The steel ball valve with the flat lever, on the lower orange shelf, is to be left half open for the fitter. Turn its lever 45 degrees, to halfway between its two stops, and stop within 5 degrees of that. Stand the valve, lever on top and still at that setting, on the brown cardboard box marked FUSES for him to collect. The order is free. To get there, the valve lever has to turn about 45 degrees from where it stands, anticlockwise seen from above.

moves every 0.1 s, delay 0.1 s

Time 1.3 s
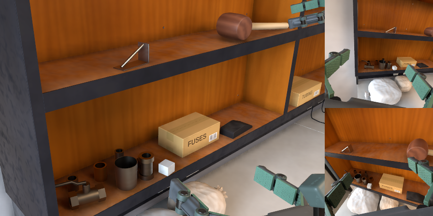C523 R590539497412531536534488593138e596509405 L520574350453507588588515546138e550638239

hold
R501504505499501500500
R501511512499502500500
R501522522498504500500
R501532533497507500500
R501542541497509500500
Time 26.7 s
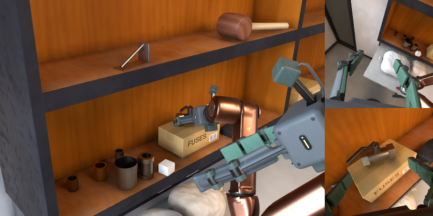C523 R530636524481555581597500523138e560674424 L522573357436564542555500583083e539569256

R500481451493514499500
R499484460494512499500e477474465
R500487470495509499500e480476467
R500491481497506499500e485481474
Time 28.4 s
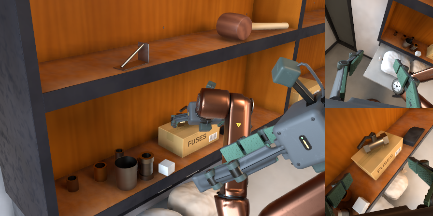C523 R530630508495561579600500507138e550664410 L522573357436564542555500583083e539569256

hold
hold
hold
hold
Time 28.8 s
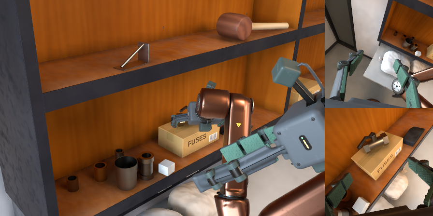C523 R530630508495561579600500507138e550664410 L522573357436564542555500583083e539569256

done
